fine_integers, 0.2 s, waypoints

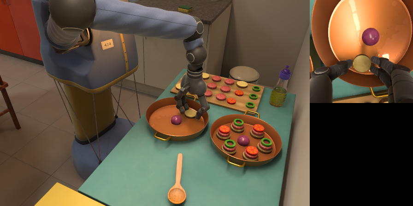R 688 -90 26, 1 0 -100, -100 9 -1, 49, tips 0 -36 176, 15 36 178, -15 36 178. Base. Camera 1136 -894 729, -51 63 -59, 78 62 0
68831,-9020,2646,-21223,23119,-88,4925,0,-3595,17642,1517,3559,17796,-1517,3600,17798,0,0,0

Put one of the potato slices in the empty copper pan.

68817,-9018,2627,-21225,23120,-84,5373,0,-3820,17645,1517,3722,17799,-1517,3902,17800,0,-4,1
